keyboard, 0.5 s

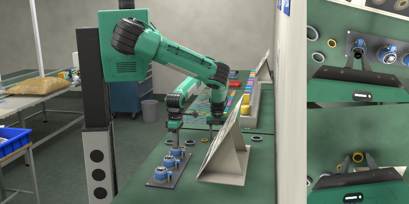R 308 664 1688, -1 100 0, 98 1 -19, 51. L 78 606 1478, -1 100 0, -31 0 -95, 23. Base. Camera 684, -1 26 97, 100 5 0

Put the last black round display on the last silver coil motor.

R> s1 L> f10 x23
